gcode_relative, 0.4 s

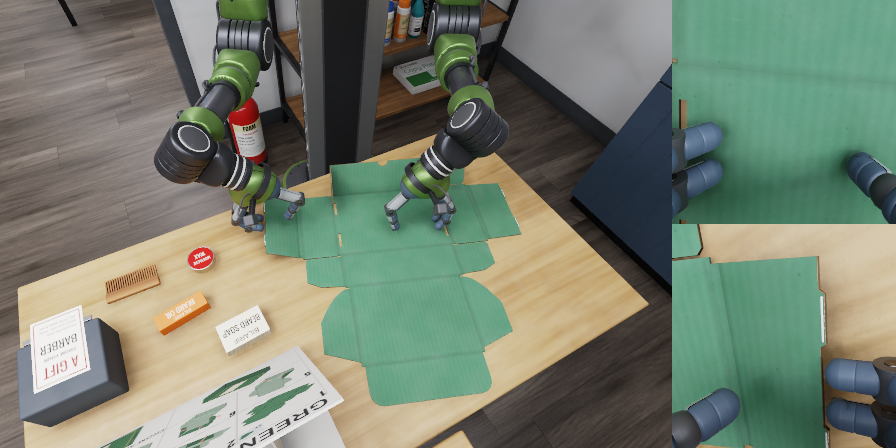R 529 -240 876, 1 21 -98, -3 -98 -21, 43, tips 0 -31 129, 12 29 132, -12 29 132. L 562 48 859, 12 1 -99, -3 -100 -2, 71, tips 0 45 144, 12 -43 145, -12 -43 145. Base. Camera 991 -195 1517, -56 10 -82, 15 99 1

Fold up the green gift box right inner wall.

T1 G91 G1 X0.1 Y21.9 Z-16.4 A4.8 B0.1 C0.0 S44.2
T2 G91 G1 X0.0 Y0.0 Z0.0 A0.0 B0.0 C0.0 S55.5
